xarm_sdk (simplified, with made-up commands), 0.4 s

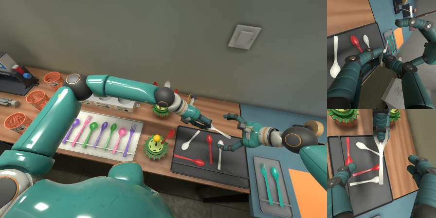R 412 -299 1051, 32 53 -78, 94 -10 32, 107, tips 0 -62 145, 12 62 147, -12 62 147. L 423 -228 1048, 4 -81 -58, -32 -56 76, 0, tips 0 4 144, 12 -5 146, -12 -5 146. Base. Camera 105 -93 1588, 54 10 -84, 25 -97 5
right.set_servo_cartesian([412.2, -298.6, 1050.8, 158.0, -32.4, 95.9])
right.set_gripper_position(721)
right.move_thumb(0.0, -62.0, 145.5)
right.move_index(11.5, 61.9, 146.6)
right.move_middle(-11.5, 62.3, 146.6)
left.set_servo_cartesian([423.2, -227.8, 1048.5, 127.3, -16.7, -9.2])
left.set_gripper_position(0)
left.move_thumb(0.0, 4.2, 144.3)
left.move_index(11.5, -5.4, 145.7)
left.move_middle(-11.5, -5.4, 145.5)
base.move(0.0, 0.0, 0.0)

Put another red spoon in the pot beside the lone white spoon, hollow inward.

right.set_servo_cartesian([406.2, -307.3, 1045.5, 157.1, -25.6, 110.9])
right.set_gripper_position(544)
right.move_thumb(0.0, -52.3, 145.3)
right.move_index(11.5, 42.6, 144.5)
right.move_middle(-11.5, 42.9, 144.4)
left.set_servo_cartesian([431.9, -191.7, 1055.5, 133.7, -18.3, -20.5])
left.set_gripper_position(2)
left.move_thumb(0.0, -24.9, 123.4)
left.move_index(11.5, 17.4, 132.9)
left.move_middle(-11.5, 17.5, 132.7)
